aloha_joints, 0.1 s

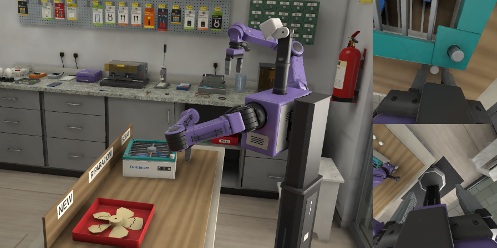R joints 154 34 65 94 96 128 -171, 408 -119 450, 0 0 -100, 0 -100 0, 94. L joints 64 52 104 117 -72 -111 139, 438 187 38, 0 0 -100, 65 -76 0, 34. Torso joints 721. Base. Camera -708 1564 787, 62 -73 -31, -75 -66 5
[1.113, 0.916, 1.810, 2.050, -1.260, -1.938, 2.432, 0.37, 2.689, 0.596, 1.140, 1.641, 1.673, 2.230, -2.992, 1.00, 0.721, 0.000, 0.000, 0.000]

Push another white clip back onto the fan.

[1.097, 0.914, 1.802, 2.044, -1.291, -1.914, 2.417, 0.37, 2.689, 0.596, 1.141, 1.641, 1.673, 2.230, -2.992, 1.00, 0.721, 0.000, 0.000, 0.000]
